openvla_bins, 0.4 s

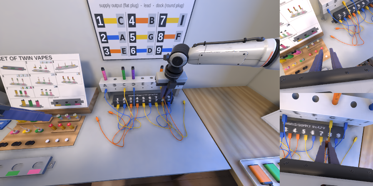R 137 13 540, 0 55 83, 100 -3 2, 11. L -345 82 330, 14 35 92, 96 19 -22, 26. Base. Head -4 42. Camera 498, 0 -74 -67

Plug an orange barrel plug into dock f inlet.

89 105 159 129 125 124 0 128 128 128 128 128 128 51 128 128 128 128 128
